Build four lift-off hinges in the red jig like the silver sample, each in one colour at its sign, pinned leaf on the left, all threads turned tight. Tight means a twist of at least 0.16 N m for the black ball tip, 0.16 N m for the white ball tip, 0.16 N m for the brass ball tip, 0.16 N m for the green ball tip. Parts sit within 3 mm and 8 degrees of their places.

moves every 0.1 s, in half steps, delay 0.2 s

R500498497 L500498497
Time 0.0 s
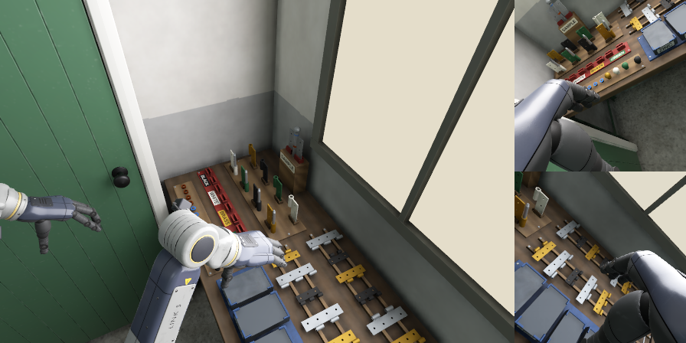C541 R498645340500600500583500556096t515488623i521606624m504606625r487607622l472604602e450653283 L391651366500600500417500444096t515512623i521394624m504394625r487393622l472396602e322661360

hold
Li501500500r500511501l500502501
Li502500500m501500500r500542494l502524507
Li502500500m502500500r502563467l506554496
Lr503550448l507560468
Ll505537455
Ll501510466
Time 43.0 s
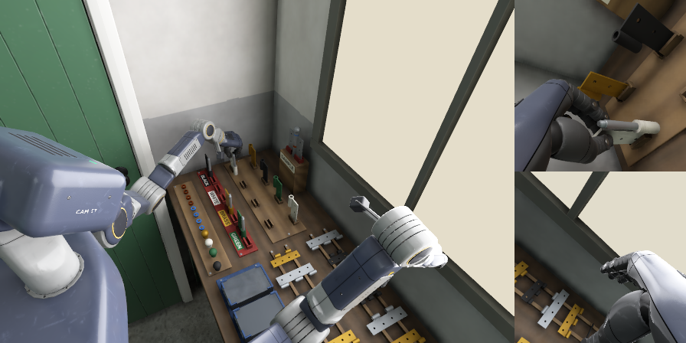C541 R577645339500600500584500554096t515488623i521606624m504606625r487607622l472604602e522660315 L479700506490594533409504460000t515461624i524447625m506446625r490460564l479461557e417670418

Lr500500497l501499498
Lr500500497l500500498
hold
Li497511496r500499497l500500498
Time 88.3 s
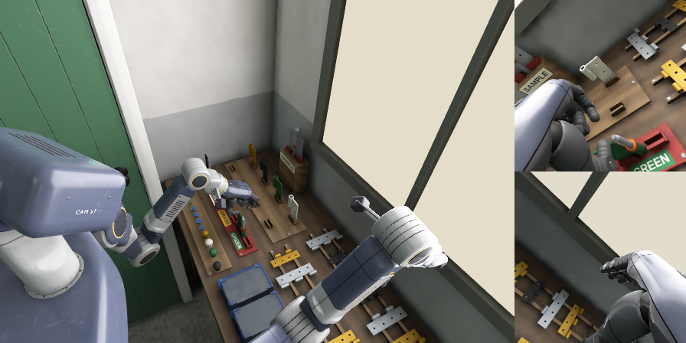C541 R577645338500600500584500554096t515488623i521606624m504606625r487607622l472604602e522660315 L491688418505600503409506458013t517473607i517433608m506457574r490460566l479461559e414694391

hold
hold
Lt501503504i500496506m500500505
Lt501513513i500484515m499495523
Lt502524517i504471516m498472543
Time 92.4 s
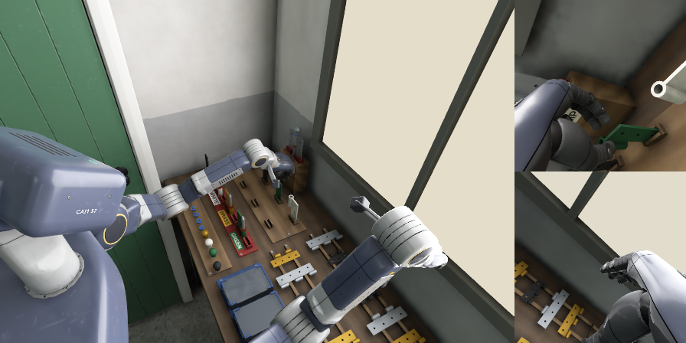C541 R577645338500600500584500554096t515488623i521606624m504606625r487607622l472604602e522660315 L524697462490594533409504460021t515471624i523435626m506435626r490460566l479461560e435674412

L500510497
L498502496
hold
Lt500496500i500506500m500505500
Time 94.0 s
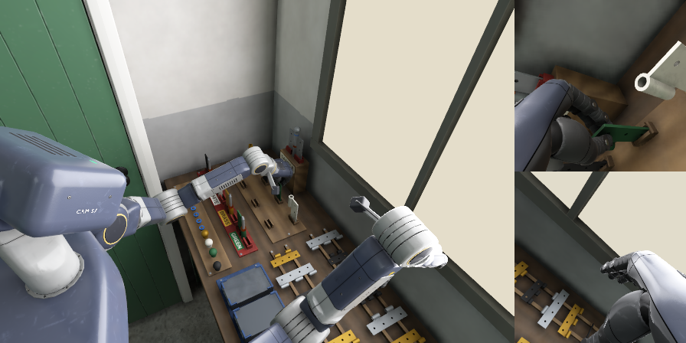C541 R577645338500600500584500554096t515488623i521606624m504606625r487607622l472604602e522660315 L524700462490594533409504460000t515461624i524447626m506447625r491460564l479461557e435676411

Lr500500497l500500498
Lr500500497l500500498
L500496497
L500484497i496511495r499499497l500499498
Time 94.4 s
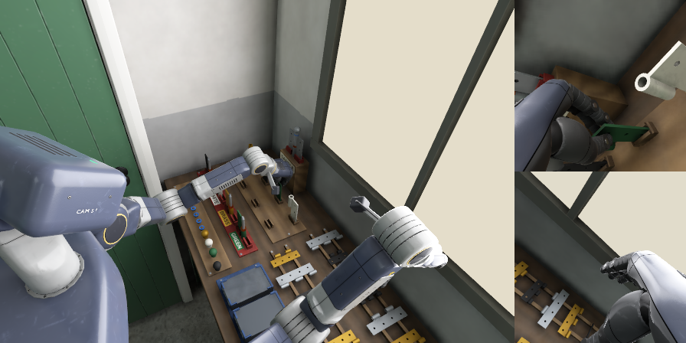C541 R577645338500600500584500554096t515488623i521606624m504606625r487607622l472604602e522660315 L524700462490594533409504460000t515461624i525448626m506447625r491460559l479460554e435676411

L500470497
L498452496e505478516
L496442495r500499499l500499499
L492442487
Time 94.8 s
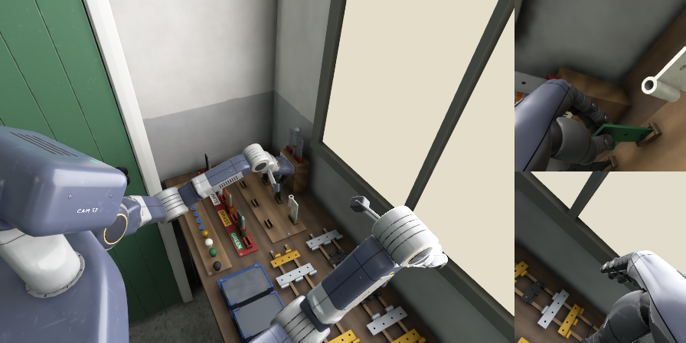C541 R577645339500600500584500554096t515488623i521606624m504606625r487607622l472604602e522660315 L524695461490594533409504460000t515461624i523448626m506447625r490459557l479459552e435673413

L486446472
L475458446r500499499
L464470422
L458482406
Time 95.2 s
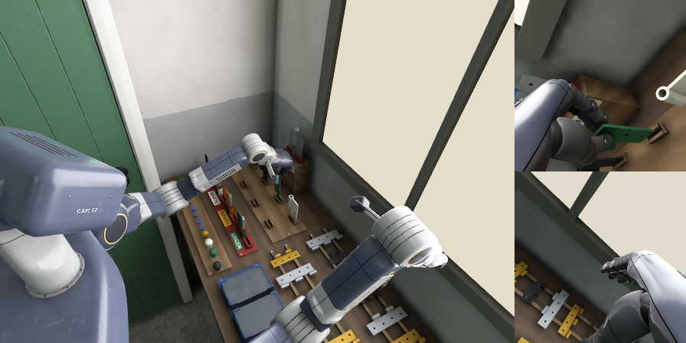C541 R577645339500600500584500554096t515488623i521606624m504606625r487607622l472604602e522660315 L521684455490594533408504460000t514461624i523448625m506447625r490458556l478458551e435672414

L456486402e482528481
L456492402e484526481
L456494402e489526479
L454496402e490526477
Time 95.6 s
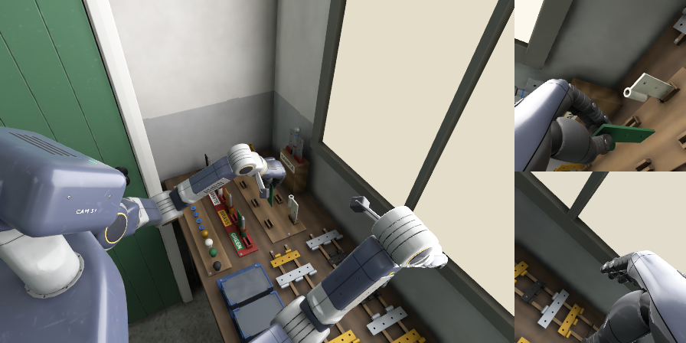C541 R577645338500600500584500554096t515488623i521606624m504606625r487607622l472604602e522660315 L512681432491594533408505460000t514461624i523448625m506447625r490458556l478458551e430679409

L449498409e488524476
L441502423e481528473
L436504439e472530471
L447506460e475524476
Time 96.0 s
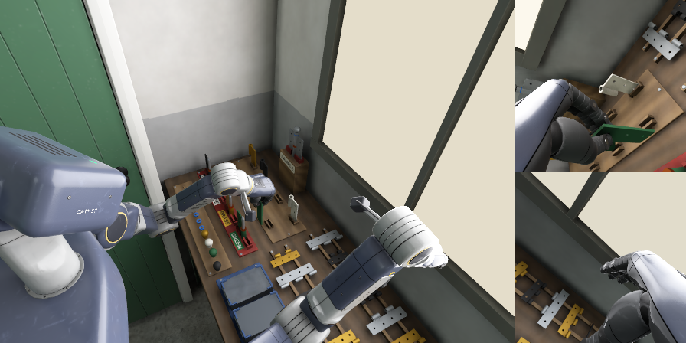C541 R577645338500600500584500554096t515488623i521606624m504606625r487607622l472604602e522660315 L502681416491594533408505460000t514461624i523448625m506447625r490458556l478458551e427685404

L464506478502498501500e482516484
L483504490
hold
L500498497
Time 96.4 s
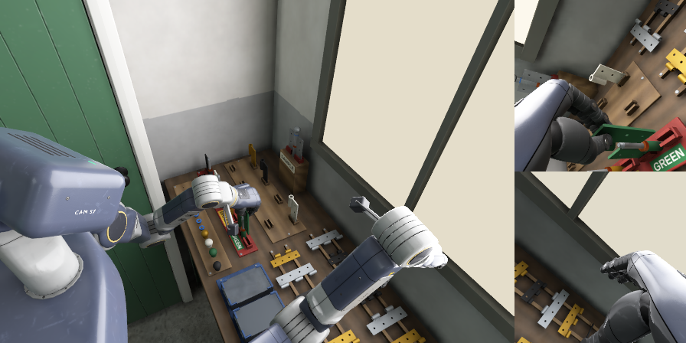C541 R577645338500600500584500554096t515488623i521606624m504606625r487607622l472604602e522660315 L494682410490594534409505459000t514461624i523448625m506447625r490458556l478458551e422689399

hold
hold
L498500499498498499500
L500504500500496497500
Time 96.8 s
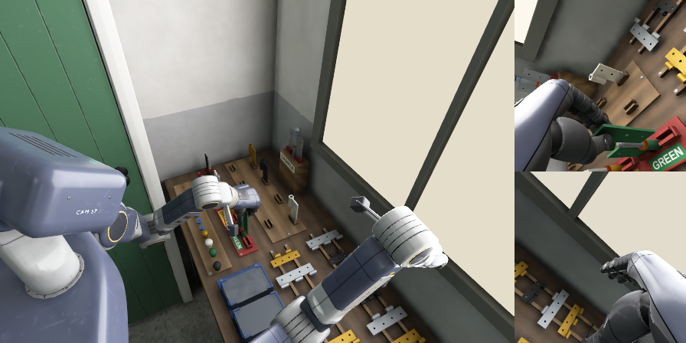C541 R577645338500600500584500554096t515488623i521606624m504606625r487607622l472604602e522660315 L494682410490594533409505459000t514461624i523448625m506447625r490458556l478458551e422689399

L500512500500496497500
L500518500501496498500
L500520500
L498520499
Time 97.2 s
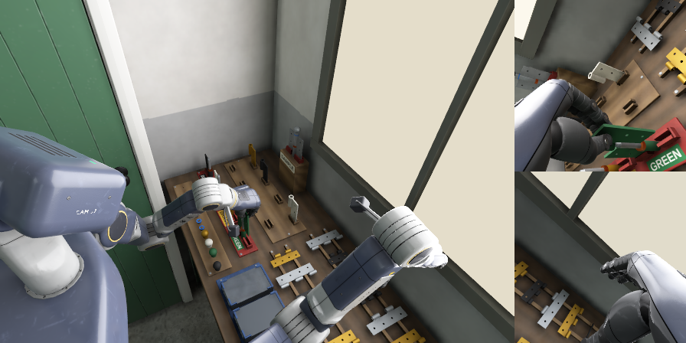C541 R577645338500600500584500554096t515488623i521606624m504606625r487607622l472604602e522660315 L494685411490594533410506457000t514461624i523448625m506447625r490458556l478458551e421691397

L498518496
L500514497
L498508499
hold
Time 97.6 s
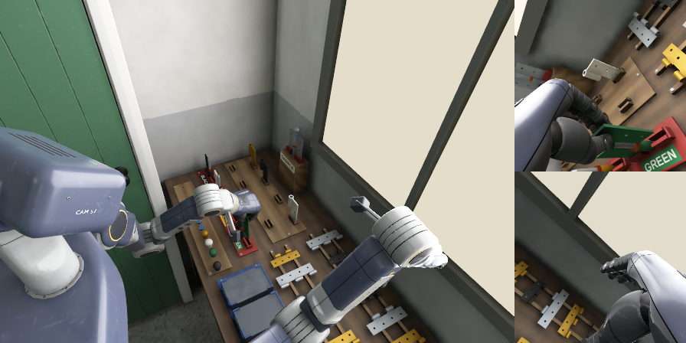C541 R577645338500600500584500554096t515488623i521606624m504606625r487607622l472604602e522660315 L494689411490594533410506456000t514461624i523448625m506447625r490458556l478458551e418693393

hold
hold
L500504497
L498512496503500500500
L497522498504500501500
